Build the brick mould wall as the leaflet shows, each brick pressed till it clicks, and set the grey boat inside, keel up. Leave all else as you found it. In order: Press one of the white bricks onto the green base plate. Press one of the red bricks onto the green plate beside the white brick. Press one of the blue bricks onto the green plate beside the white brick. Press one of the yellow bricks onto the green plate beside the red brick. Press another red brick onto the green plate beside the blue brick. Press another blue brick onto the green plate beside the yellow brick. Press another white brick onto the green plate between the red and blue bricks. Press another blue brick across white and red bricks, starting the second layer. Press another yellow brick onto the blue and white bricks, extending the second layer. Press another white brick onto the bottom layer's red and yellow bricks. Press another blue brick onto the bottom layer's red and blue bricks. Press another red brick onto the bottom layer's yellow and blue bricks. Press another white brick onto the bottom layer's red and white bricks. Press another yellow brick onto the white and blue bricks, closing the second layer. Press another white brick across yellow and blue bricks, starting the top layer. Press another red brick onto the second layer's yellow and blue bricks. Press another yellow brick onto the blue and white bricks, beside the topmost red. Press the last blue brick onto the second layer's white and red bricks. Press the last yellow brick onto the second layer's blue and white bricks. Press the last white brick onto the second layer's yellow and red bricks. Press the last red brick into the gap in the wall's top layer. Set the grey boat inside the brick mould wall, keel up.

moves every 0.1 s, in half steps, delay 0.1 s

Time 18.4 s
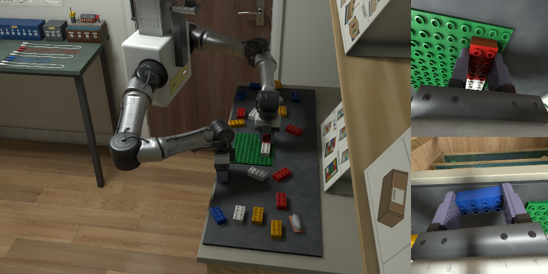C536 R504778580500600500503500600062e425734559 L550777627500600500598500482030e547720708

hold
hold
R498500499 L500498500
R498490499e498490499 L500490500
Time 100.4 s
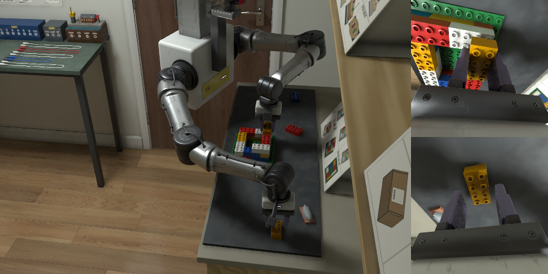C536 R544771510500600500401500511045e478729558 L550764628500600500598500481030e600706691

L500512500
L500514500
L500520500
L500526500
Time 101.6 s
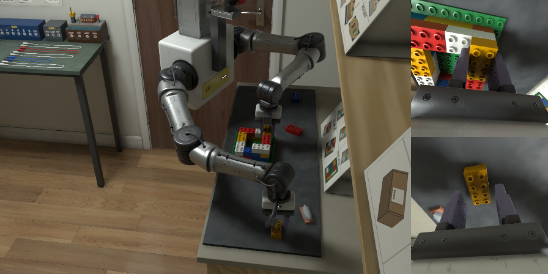C536 R544771510500600500401500511045e478729558 L550767627500600500598500482030e600708691

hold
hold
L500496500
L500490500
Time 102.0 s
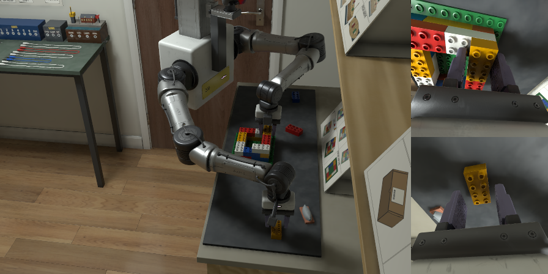C536 R544771510500600500401500511045e478728558 L550768627500600500598500482038e600709691

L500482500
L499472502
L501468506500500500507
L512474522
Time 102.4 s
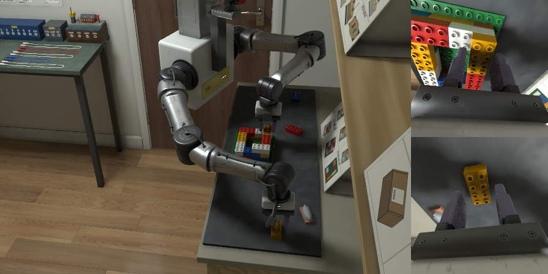C536 R544771510500600500401500511045e478728558 L550763628500600500598500482038e600707691

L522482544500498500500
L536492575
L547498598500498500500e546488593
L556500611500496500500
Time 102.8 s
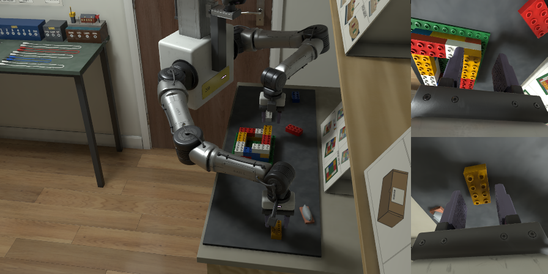C536 R544771510500600500401500511045e478728558 L556759640500600500598500483045e605704700

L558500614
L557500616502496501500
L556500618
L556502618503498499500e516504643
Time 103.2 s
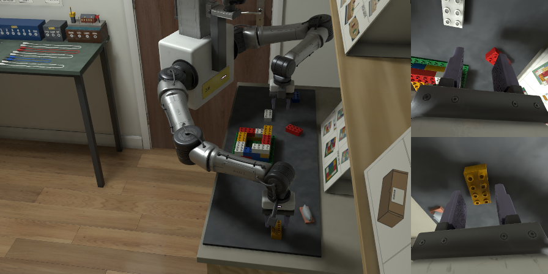C536 R544771510500600500401500511045e478728558 L568759664500600499599500485045e615703727

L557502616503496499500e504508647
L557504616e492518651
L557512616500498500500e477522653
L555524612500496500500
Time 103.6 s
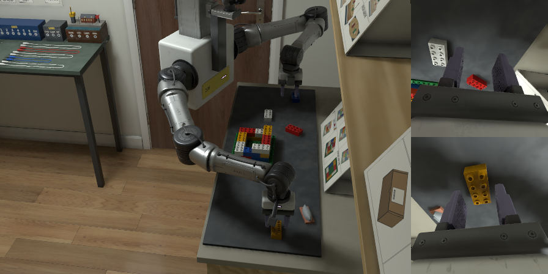C536 R544771510500600500401500511045e478728558 L581760689500600500599500487045e617706758

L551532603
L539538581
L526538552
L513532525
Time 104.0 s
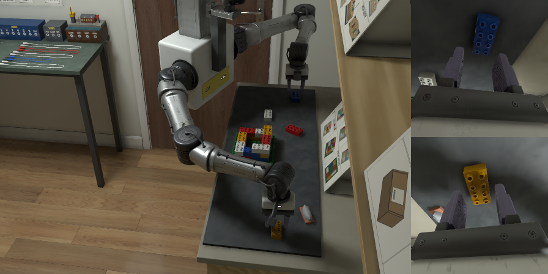C536 R544771510500600500401500511045e478729558 L590767709500600499599500489045e609713787

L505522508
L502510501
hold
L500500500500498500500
